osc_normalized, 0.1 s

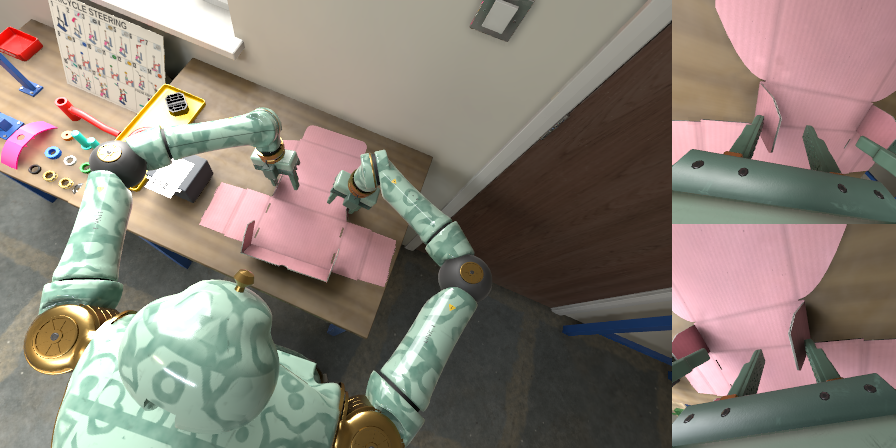R 597 -80 841, -4 25 -97, -1 -97 -25, 56. L 605 89 838, -6 -25 -97, 1 -97 25, 55. Base. Camera 208 -102 1641, 38 2 -93, 30 -95 10

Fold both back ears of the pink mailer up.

[-0.041, -0.040, -0.019, -0.071, 0.063, 0.007, 0.05, 0.003, 0.037, -0.026, 0.071, 0.080, -0.003, 0.05, 0.000, 0.000, 0.000]
